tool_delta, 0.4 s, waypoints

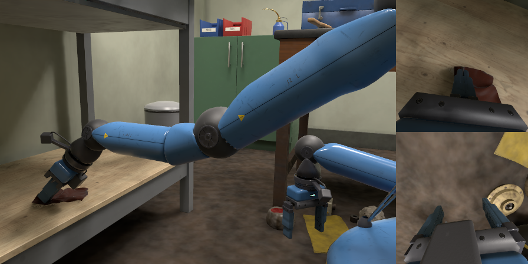R 292 433 851, 0 100 0, 93 0 36, 94. L -383 324 809, -67 73 13, 19 0 98, 2. Camera 590, 0 19 98, 100 -1 0

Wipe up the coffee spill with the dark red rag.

R500500500 L503507504499505501498
